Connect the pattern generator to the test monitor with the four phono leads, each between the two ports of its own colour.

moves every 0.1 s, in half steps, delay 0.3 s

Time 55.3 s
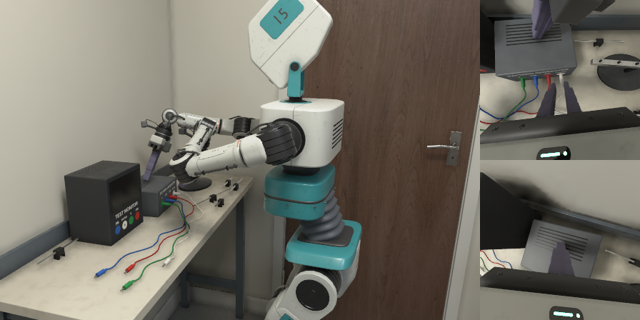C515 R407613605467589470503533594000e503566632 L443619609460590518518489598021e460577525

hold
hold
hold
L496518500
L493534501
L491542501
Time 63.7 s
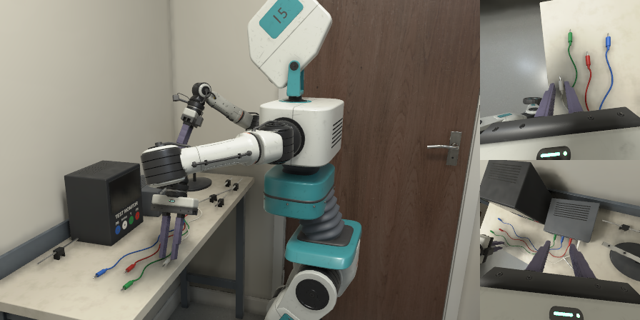C515 R440587604466589470503532595050e519567653 L450637492490592462403500525025e460554446

hold
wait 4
L503500499500500500476
hold
L500500500
hold
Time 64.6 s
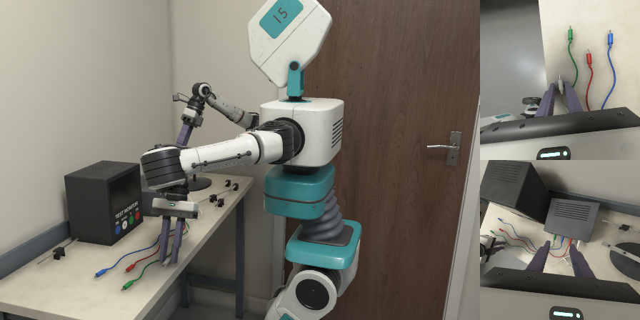C515 R440587604466589470503533595050e519567653 L450639492490592462403500525024e460555446

hold
hold
L500488500
L499466502
L495438507500512500500
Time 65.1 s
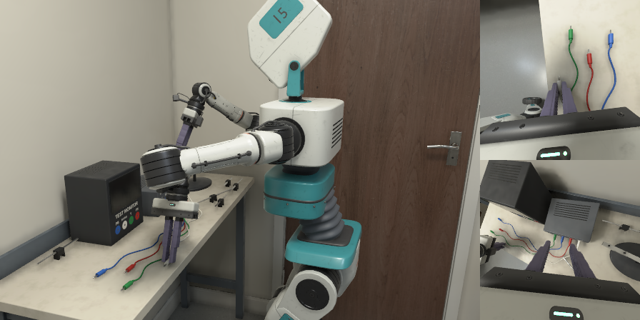C515 R440587604466589470503533595050e519567653 L451639492490592462403500525011e460555446

Re498500499 L489412517500532500500e501462498
L484402528498546499500e497456501
L480406533498554499500e498462506
L476418542498558499500e495466507
L471428551500560500500e495466513
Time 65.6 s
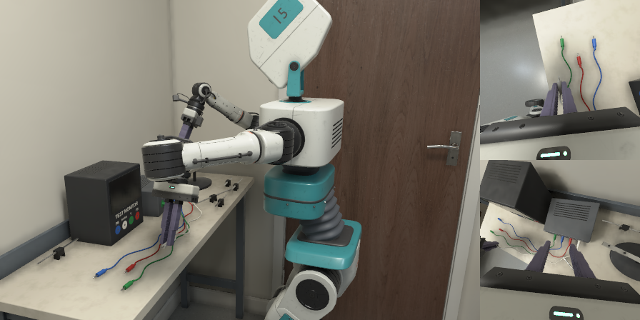C515 R440587604466589470503532595050e519567653 L449623495484592465409499541011e461550444

L464442561500560500500
L458458571500560500500
L453482578500560500500
L451502579499560502500
L454528572501560503500
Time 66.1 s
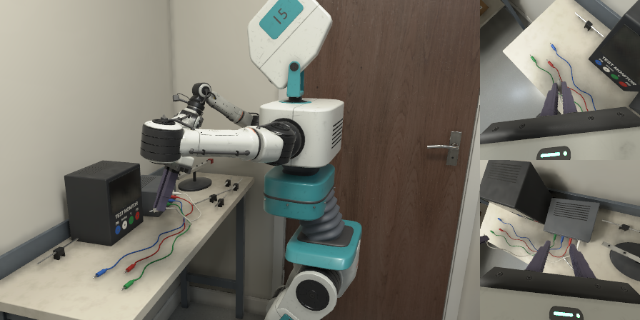C515 R440587604466589470503532595050e518567653 L442604507469592476439500579011e460541448

L457554558502560501500
L462576541502560501500e505528489
L467590528502558501500
L473590519502546501500
L473582513500528500500
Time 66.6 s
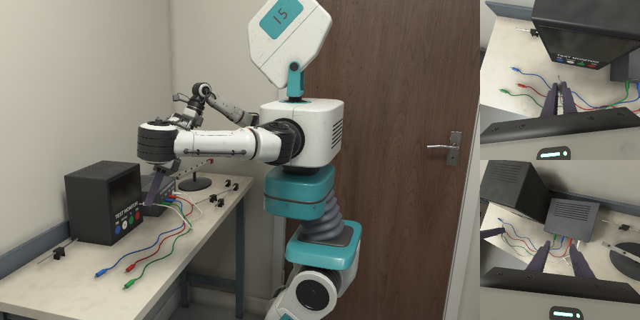C515 R440587604466589470503532595050e518567653 L428610527461592498497501600011e456543454

L474560511500512500500
L477530508
L481508505
L488502502
L496502500
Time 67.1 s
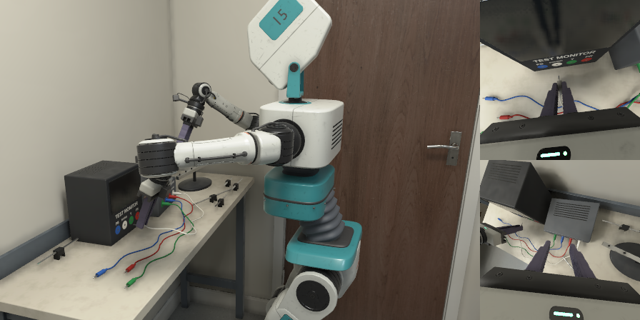C515 R440587604466589470503532595050e518567653 L420629532462592510526500596011e456551452

L498500499
hold
hold
L492500503
L483500506501498498500
L480500507
